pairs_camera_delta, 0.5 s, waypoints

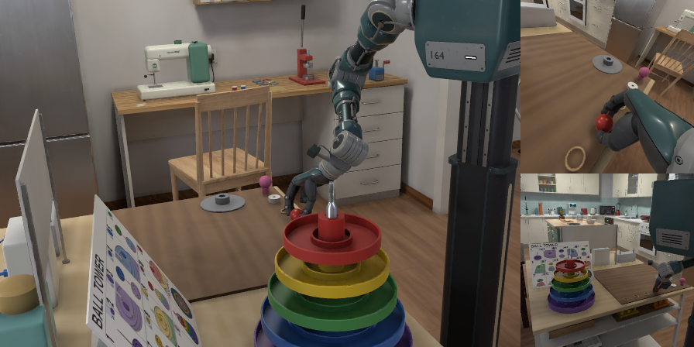R 97 103 1471, -24 97 7, -62 -21 76, 30, tips 15 23 124, 24 68 126, 7 69 126, -10 40 60, -21 39 55. Base. Camera 616, -5 -94 -33

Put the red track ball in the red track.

position x=-4 y=-41 z=-83 rotation rx=-1.1 ry=-9.9 rz=-3.0 grip=-15 thumb thumb_x=+1 thumb_y=+13 thumb_z=-3 index index_x=-1 index_y=-9 index_z=-2 middle middle_x=+0 middle_y=-8 middle_z=-2 ring ring_x=+0 ring_y=+1 ring_z=-2 little little_x=+0 little_y=+1 little_z=-2 | base forward=+0 left=+0 turn_left=+0.0
